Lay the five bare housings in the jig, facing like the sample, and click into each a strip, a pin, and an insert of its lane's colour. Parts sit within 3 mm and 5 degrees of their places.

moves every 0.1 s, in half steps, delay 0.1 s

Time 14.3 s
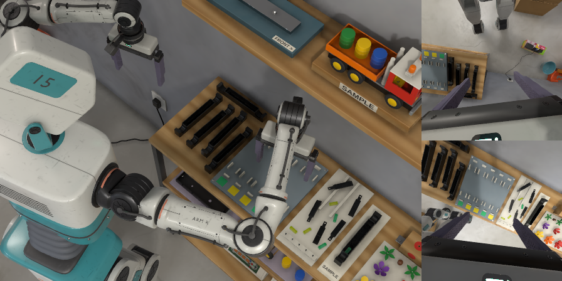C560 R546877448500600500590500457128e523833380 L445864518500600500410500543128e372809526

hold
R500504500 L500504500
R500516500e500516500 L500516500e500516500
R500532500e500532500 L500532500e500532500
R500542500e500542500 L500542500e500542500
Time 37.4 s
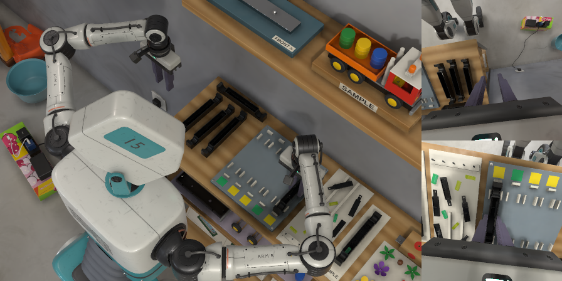C560 R561928455500600500426500567023e562864380 L459902537500600500427500569036e386851537

hold
hold
R501482501
R501452501
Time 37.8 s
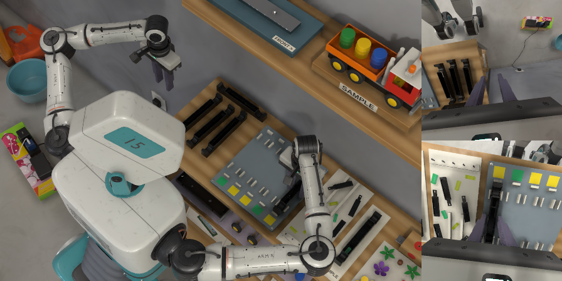C560 R561928455500600500426500567034e562864380 L459902537500600500427500569036e386851537

R484442517
R453456544
R433476566e491480571
R424490572500498500500
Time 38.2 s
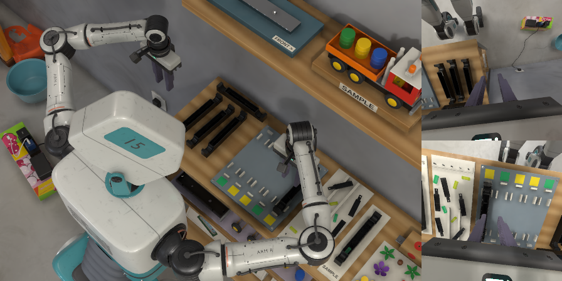C560 R554917461500600500426500567034e561860385 L459902537500600500427500569036e386851537

R423498573
R423502573
R424500574
R424498574e463492583
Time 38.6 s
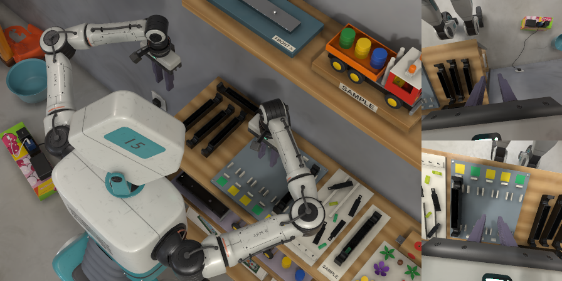C560 R537917478500600500425500567034e557858403 L459902537500600500427500569036e386851537

R424500574e457492581
R424500574e451494578
R426504573e446496575
R427506572
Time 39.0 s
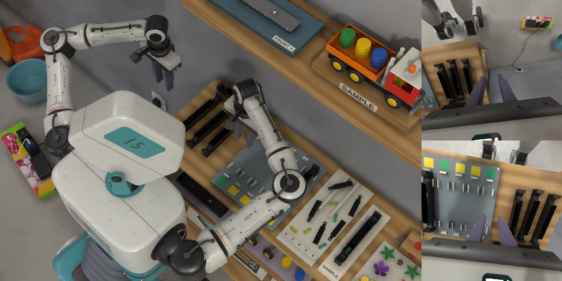C560 R519916494500600499425500567034e547857422 L459902537500600500427500568036e386851537

R438514560
R453526544
R474526525
R490512510
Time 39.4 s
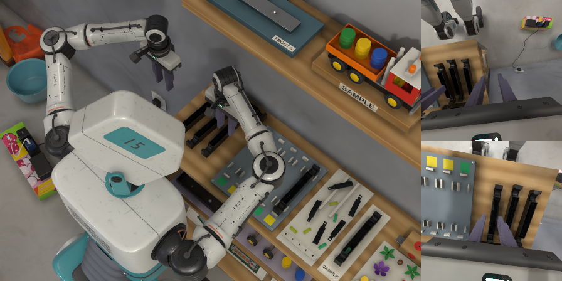C560 R507921506500600499425501567034e534858436 L459902537500600500427500569036e386851537

hold
hold
hold
hold
R500518500
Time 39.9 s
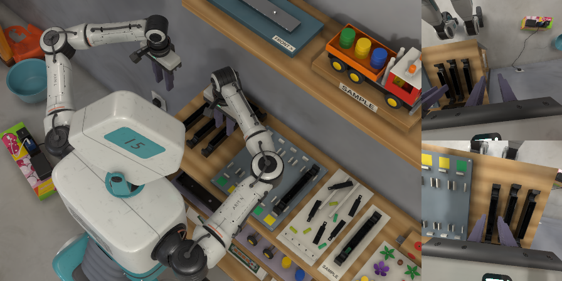C560 R506921506500600500425500567034e533859437 L459902537500600500427500569036e386851537

R500536500
R500542500
R500536500
R500522500
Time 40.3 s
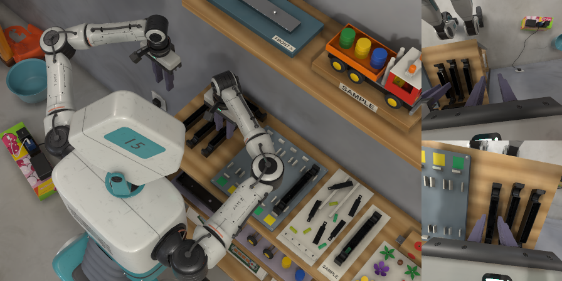C560 R506928507500600500425500567034e534862437 L459902537500600500427500569036e386851537

hold
hold
R500500500
hold
hold
R500500500500500500483
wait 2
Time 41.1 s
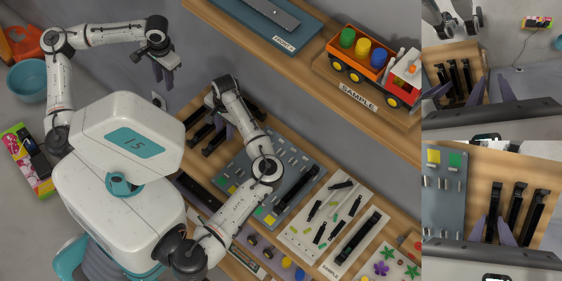C560 R506930507500600500425500567034e534864436 L459902537500600500427500568036e386851537

hold
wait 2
R500492500500500500493
R500476500e499482501
R500458500500500500504e497470503
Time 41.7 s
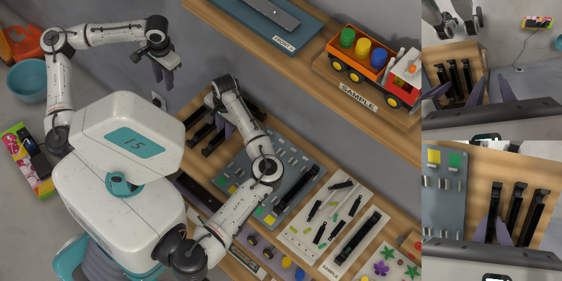C560 R507930507500600500425500567023e534864436 L459902537500600500427500569036e386851537

R500442500
R507444493500516500500
R523460478500544500500
R532478469500562500500
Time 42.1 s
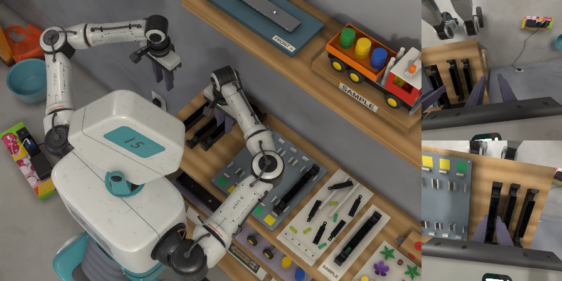C560 R507919506500600500429500570023e534857436 L459902537500600500427500569036e386850537

R534488466499566501500
R533494468499568501500e529490467
R533498468499568499500
R534500466499568499500
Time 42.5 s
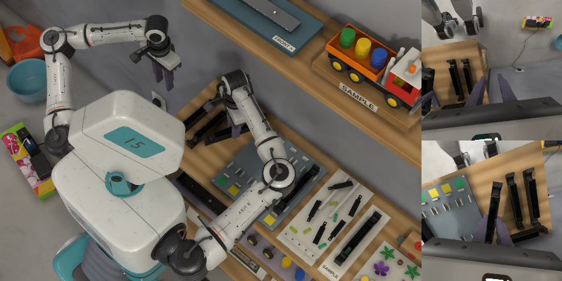C560 R514915500500600500465500594023e541855429 L459902537500600500427500568036e386851537

R534500466500568500500
R534502466499568501500
R533500468499568501500
R533500468500566500500e522492465
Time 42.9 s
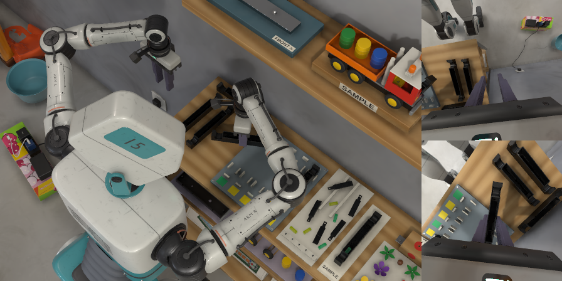C560 R522916492500600500524500597023e547855421 L459902537500600500427500569036e386851537

R533500468499566499500
R533500468499568499500
R534500466500568500500
R534500466499568501500
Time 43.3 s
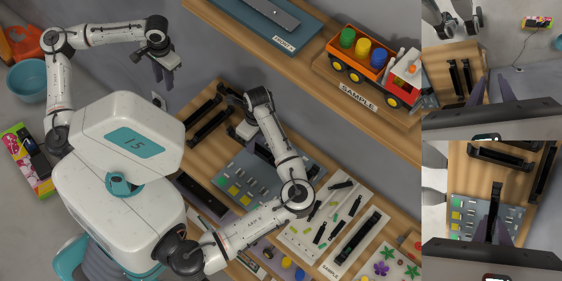C560 R529915485500600500569500573023e552855413 L459902537500600500427500569036e386851537

R533500468499568501500e514494464
R533500468500566500500
R533498468500566500500
R533500468500568500500
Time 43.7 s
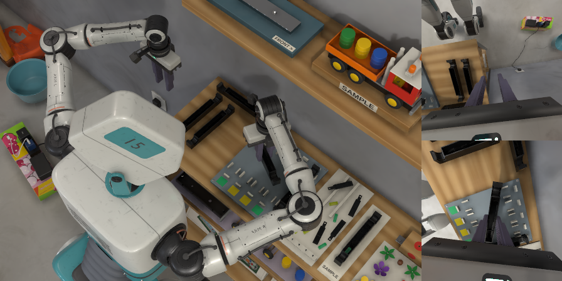C560 R537916477500600500596500528023e556854404 L459902537500600500427500568036e386851537

R533500468499568499500
R533500468497568500500e509494464
R533502468500568500500
R534510466500568500500
